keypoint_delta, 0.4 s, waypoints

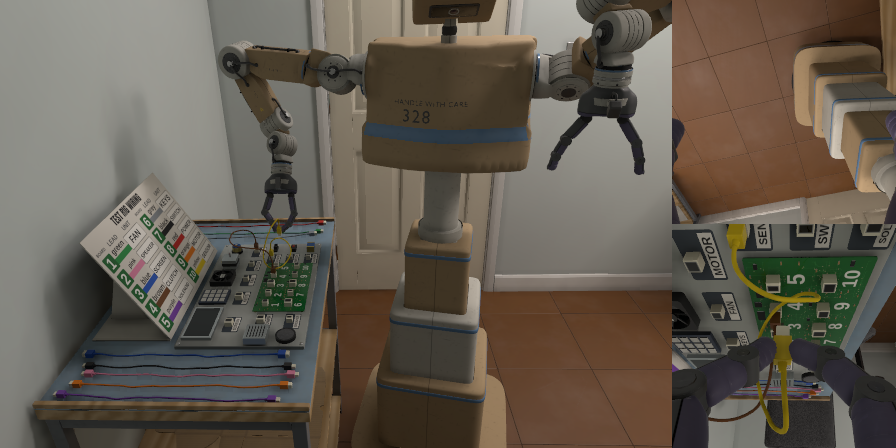R -187 647 1292, -6 84 -54, 99 -1 -11, 5, tips 0 -12 146, 0 10 146. L 467 356 913, 0 100 0, -96 0 27, 126, tips 0 75 146, 0 -74 147. Base. Camera 772, -2 45 89, 100 5 0

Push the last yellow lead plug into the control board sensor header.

R537547478510485477500485480t500528484i500460472 L500500499 B500500500
